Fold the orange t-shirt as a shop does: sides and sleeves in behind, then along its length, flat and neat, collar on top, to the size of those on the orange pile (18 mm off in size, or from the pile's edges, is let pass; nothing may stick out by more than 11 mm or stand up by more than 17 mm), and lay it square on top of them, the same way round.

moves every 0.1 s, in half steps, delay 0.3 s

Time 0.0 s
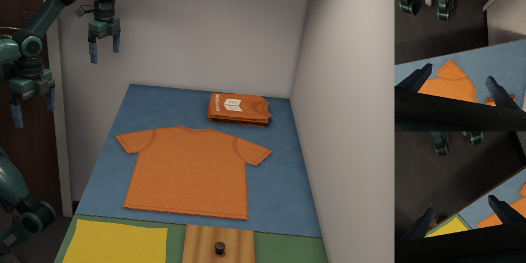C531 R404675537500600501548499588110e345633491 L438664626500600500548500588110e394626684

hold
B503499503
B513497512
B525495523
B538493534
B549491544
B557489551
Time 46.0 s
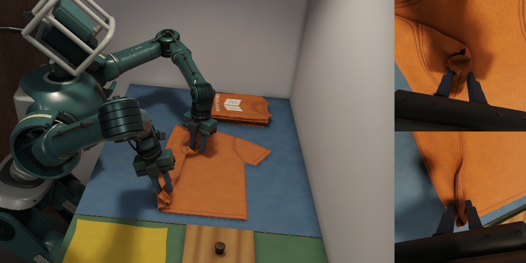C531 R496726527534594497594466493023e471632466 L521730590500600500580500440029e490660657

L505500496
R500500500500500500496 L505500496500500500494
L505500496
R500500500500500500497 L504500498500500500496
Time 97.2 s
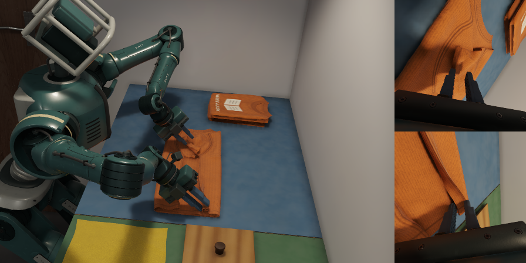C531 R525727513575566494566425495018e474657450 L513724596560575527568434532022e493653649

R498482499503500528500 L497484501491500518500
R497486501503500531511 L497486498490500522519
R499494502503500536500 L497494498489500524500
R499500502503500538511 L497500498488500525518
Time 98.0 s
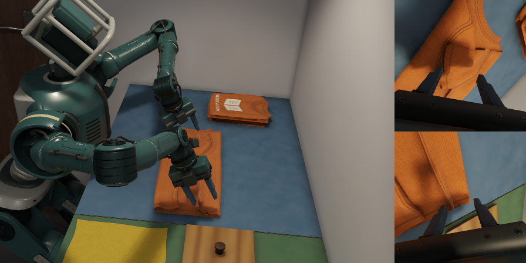C531 R525722514543590497590457493056e470649450 L512719596537591517583460538073e486652659

R497508501503500528500 L497508498492500519500
R497506501502500523500 L498508499492500516500
R498504499502500516500 L499504502495500511500
R500504500501500510500 L499502502497500508500
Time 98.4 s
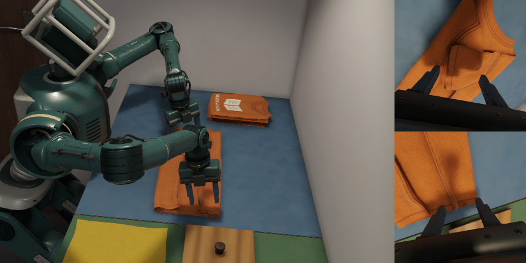C531 R525723514518598499598482493061e474650453 L511721595521597509588478541080e485655663

R500502500501500506500 L498502499
hold
hold
hold
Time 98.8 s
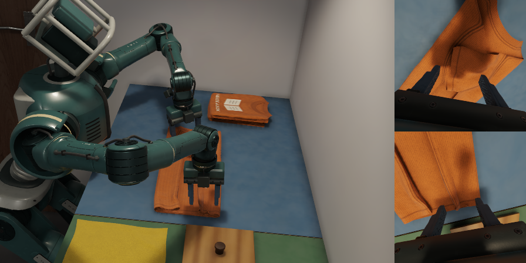C531 R524724514507600500599493493061e476651455 L511722595513599506590486541080e484657664

R500498500500502500500 L502496501500498500500
R497496501500504500497 L503492502500498500496
R494494501500508500500 L504486505497496501500
R493492500502512501500 L507482507497494501492
R490488501502516501500 L511474509496490502500
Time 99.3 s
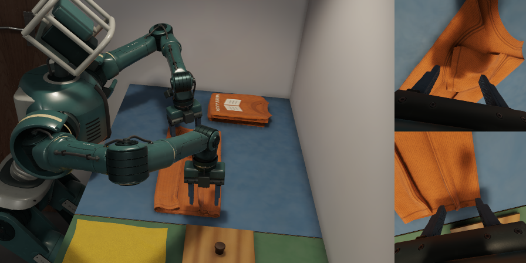C531 R524724514507600500599493492061e476652455 L511722595513599506590486542080e484657664

R488484499503518502495 L512468511498488503494e489484505
R487482501503522502500 L514462514496486502500
R484482502503524502496 L518460517495486504494
R480482501505528503500e487484494 L523458523495484504500
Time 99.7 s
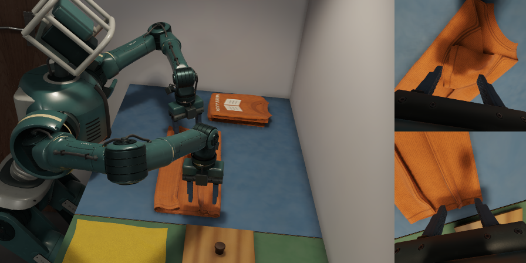C531 R523722514506600500599494484058e475651455 L513718597512599505588488546071e483656665

R477482502505530503496 L525458524493482503496
R477486502505532503500 L528458526494480501500
R476490503503534502500 L532458528496478499496
R474490502506536499500 L535458531497476498500
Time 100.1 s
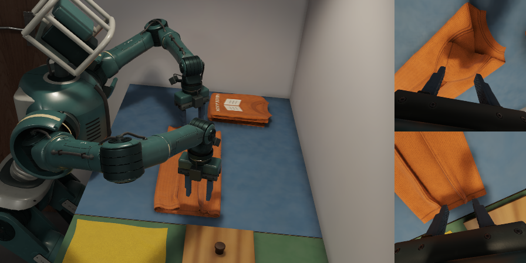C531 R519718514504600502594497467049e473648453 L516709600509600502583491556059e480653667

R470492502505536496496 L535458533497474498496
R470494502503536495500 L536460536496476499500
R470494502503538495500 L539460536496476499497
R469496503503536495500 L540462537497476498500
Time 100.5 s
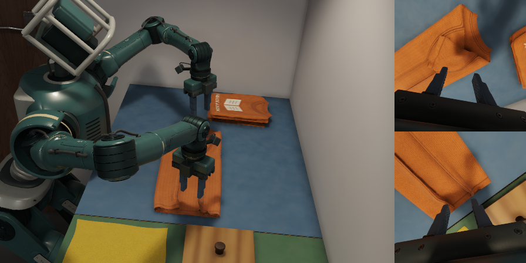C531 R514716514504600505583499444045e470646451 L523700606509600500573494568051e477652669

R469496503503536495497e480484494 L540466537497476498496
R472496503502534497500e482484495 L540470537497478498500e498488496
R472496503504532498500e483488496 L539472538496478499500
R473498501504528498500 L537476535497480498500
